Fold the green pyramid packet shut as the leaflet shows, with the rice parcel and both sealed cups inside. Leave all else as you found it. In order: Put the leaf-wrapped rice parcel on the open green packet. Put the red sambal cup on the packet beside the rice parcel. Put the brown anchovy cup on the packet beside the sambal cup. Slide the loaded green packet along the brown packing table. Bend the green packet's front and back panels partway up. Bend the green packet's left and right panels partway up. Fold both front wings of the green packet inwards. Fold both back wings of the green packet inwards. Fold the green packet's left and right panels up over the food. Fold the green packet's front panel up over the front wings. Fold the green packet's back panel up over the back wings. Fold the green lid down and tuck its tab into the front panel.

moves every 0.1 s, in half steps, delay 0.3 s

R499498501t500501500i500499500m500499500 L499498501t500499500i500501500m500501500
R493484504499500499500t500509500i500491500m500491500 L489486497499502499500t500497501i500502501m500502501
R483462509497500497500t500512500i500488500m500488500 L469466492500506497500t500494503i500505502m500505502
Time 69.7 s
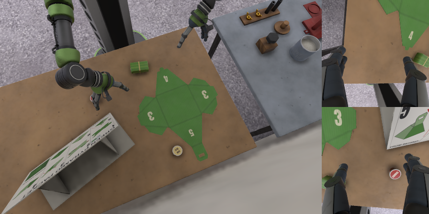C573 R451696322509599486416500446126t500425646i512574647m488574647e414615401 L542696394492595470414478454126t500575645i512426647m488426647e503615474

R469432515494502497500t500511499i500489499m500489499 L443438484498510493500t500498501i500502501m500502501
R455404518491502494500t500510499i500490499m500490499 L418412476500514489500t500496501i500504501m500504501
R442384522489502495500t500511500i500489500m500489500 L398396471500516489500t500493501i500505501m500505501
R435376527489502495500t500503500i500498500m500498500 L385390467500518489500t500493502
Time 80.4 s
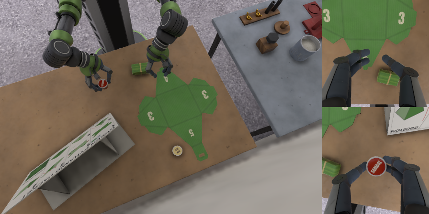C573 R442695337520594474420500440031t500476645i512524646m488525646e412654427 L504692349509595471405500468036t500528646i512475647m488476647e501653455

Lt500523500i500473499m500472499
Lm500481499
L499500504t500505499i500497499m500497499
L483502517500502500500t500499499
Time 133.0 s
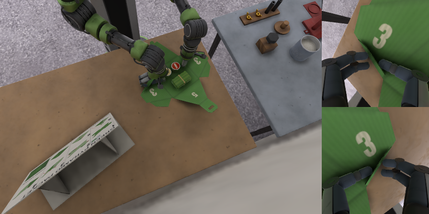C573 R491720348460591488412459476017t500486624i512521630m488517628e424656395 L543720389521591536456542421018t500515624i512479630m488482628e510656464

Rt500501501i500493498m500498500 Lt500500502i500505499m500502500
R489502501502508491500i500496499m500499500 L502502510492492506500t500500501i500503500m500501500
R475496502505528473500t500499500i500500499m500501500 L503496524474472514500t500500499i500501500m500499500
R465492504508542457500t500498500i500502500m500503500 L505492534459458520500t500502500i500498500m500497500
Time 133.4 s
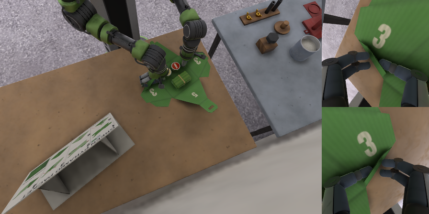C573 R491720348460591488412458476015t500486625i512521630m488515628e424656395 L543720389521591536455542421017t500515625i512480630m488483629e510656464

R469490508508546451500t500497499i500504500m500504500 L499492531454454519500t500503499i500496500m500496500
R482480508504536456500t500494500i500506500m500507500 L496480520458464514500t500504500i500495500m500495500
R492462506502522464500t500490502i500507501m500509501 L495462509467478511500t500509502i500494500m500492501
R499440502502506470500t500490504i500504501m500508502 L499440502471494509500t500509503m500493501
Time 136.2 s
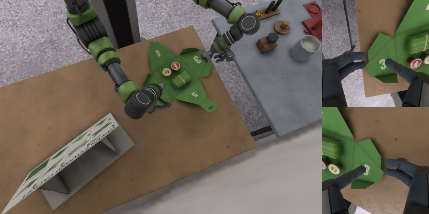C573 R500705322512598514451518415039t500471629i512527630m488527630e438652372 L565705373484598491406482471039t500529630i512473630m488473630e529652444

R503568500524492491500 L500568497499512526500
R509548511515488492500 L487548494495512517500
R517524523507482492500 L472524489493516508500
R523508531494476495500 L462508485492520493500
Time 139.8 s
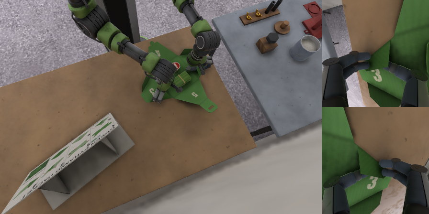C573 R504720329485594469461465415016t500485625i512516629m488520630e438654384 L558720371534594507408535483018t500516626i512482630m488481630e518655448

R500448500529488488500t500487504i500511502m500509501 L500448500496512531500t500518509i500484507m500485508
R496424505523508486500t500488504i500510502m500506501 L499424504490490526500t500524519i500481516m500480516
R490410505520526480500t500491503 L498410511483470525500t500519517
R476424509514532475500t500495502m500502500 L499422523483460525500
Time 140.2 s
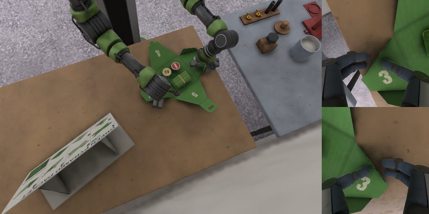C573 R505716327498599489476488404031t500478626i512524629m488527630e441653378 L560716370512599500401512499036t500525629i512474631m488472632e524653443

R457444516511534470500i500502500m500501500 L499442534486456528500t500504503i500495504
R429462526516538469500 L502458547489450533500
R407470530526546470500t500499500 L502464558491442540500
R403480532534546476500 L504466562493442542500
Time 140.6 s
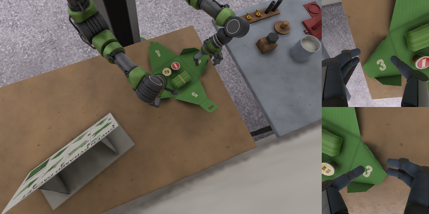C573 R503705328507600497464500407045t500469629i512530630m488531631e438653378 L560705372500600493401499484070t500544645i512459645m488456646e524654446

R411492529536544483500 L504470559493446539500
R435500523532532491500 L502478547495458530500
R458502514527520494500 L502484534496470523500
R478502507517510496500 L500492521498482514500
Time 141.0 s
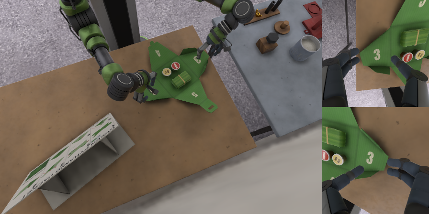C573 R488700333524597508442521421047t500468629i512531630m488531631e425656391 L560698381480597485415475454073t500545645i512455647m488456646e521655454

R489502504510504498500 L501494511499490507500
hold
hold
L497500503500498500500
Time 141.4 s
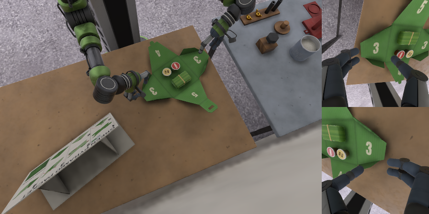C573 R483701335528594517436531430047t500467629i512531630m488531631e424656393 L560696385473594480425466443073t500545645i512455647m488456646e519656457

hold
hold
hold
R496532502503498500500 L499532502
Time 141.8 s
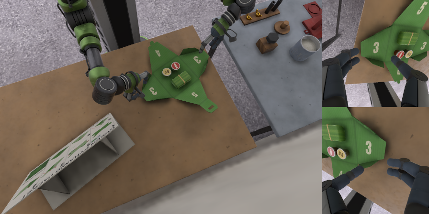C573 R483701335528594518436532430047t500467629i512531630m488531631e424656393 L560696386473594480426466442073t500545645i512455647m488456646e518656458

R496564502504494501500 L497566503
R499588504 L494588500
R506588508 L491588498
R515564516 L481564489
R527536524 L472536481
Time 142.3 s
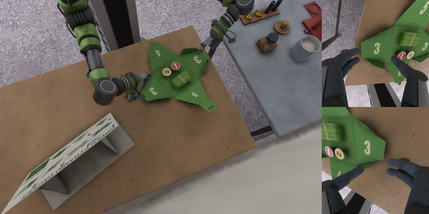C573 R482706335528594520437533430047t500467629i512531630m488531631e425656391 L560702386473594480426466442073t500545645i512455647m488456646e518656458

R533506529 L463508476
R536484532 L461488474
R533458529500498497500 L464460474
R527436529501494493500 L469438475
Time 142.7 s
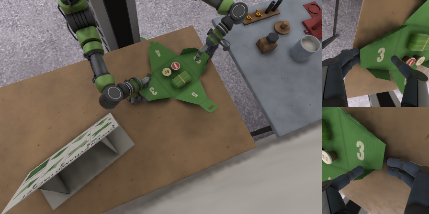C573 R485716337527594521438534429047t500467629i512531630m488531631e425656391 L558712384473594480426466442073t500545645i512455647m488456646e517656458

R523424534499488483500 L467424474
R521424543494482471500 L461424471
R526434552483478461500 L452430466
R532448560474478456500 L445438463
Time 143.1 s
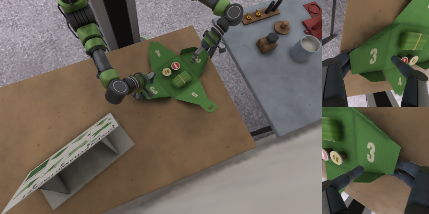C573 R490712341528594521439534429047t500467629i512532630m488531631e424656393 L552708380473594480426466442073t500545645i512455647m488456646e516656459

R541464565462480456500 L439448457
R548480566453482459500 L435458453
R555496564444484464500 L431470448m500500501
R558510559440486469500 L430482447
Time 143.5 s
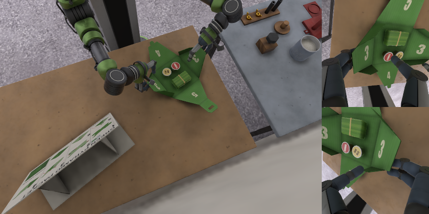C573 R495700349544588516455537419047t500467629i512532630m488531631e419656402 L544695374473594480426466442073t500545645i512455647m488456646e514656459

R553518549440490477500 L436494452
R544522538446492482500 L445502460
R535520530461492490500 L457506467
R526516525474492496500 L466508475
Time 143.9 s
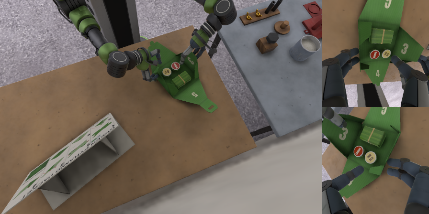C573 R505699359560580496468518407047t500467629i512532630m488531631e409654411 L534691366473594480426467442073t500545645i512455647m488455647e514656458

R520512520487492499500 L475508483
R514508515i500499501 L482508487500500500500
R508504509497496500500 L487510491509500492500
L489512491522502484500
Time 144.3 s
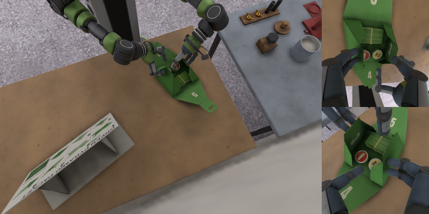C573 R511702363564574482473500404047t500467629i512532630m488531631e404653411 L527692360473594480426466442073t500545645i512455647m488455647e514656457

Ri500499500 L489512491533502478500
L491514492537502476500
R500500500 L494512495535502478500
L495510496531502480500
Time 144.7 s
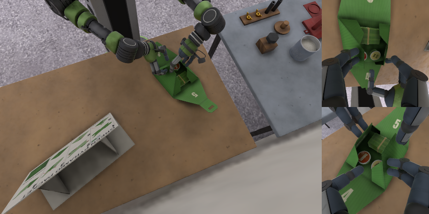C573 R512703364565574481475498403047t500467629i512532631m488531631e404653411 L525694359476596484425471441073t500545645i512455647m488455647e514656455

L496508499526502480500
R496496502499500502500i500500499 L496508499521502482500
R480480498495496506500
R459460496488492514500 L499502502507502492500
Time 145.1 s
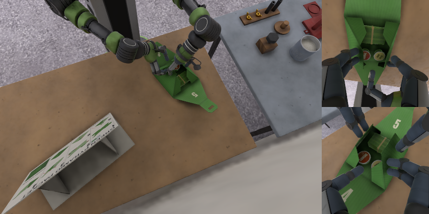C573 R512703364565574482475498403047t500467629i512531631m488531631e404653411 L524696358488599503422493438073t500545645i512455647m488455647e516655447

R428440503480486523500
R402432521472482532500
R386438549469478539500
R386450573467478540500
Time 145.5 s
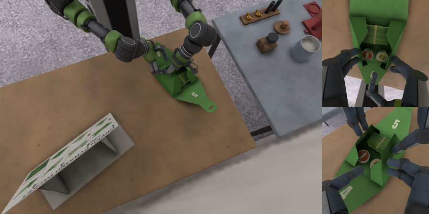C573 R510701364563575481477495403047t500467629i512531630m488531631e403653412 L524697358496599513421505439073t500545645i512455647m488455647e516654443

R414472592469478539500
R447494606468480536500
R482510612471480533500
R504522610474482530500 L500500500
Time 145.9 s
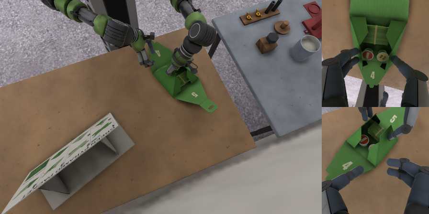C573 R491691371549583474492474404047t500467629i512531630m488531631e389648417 L524697358497599513421505439073t500545645i512455647m488455647e516654443

R515524601478484526500
R518522582484488521500
R514516560491492513500
R507510538495494509500
